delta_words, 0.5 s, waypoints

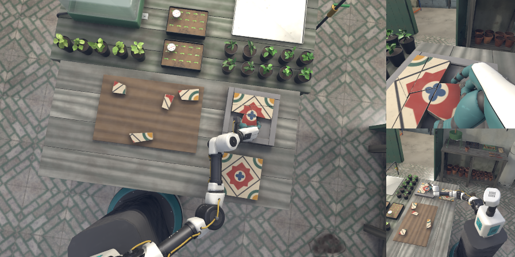R 272 1176 157, 12 79 59, 98 -1 -18, 52, tips 15 2 124, 14 92 125, 6 45 63, -10 43 56, -22 42 51. Base. Camera 2042, 0 99 10, 100 0 0

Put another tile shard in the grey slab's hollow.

R right 0 open 5t500496500i501502500m500498511r500497508l500498508 B500500500
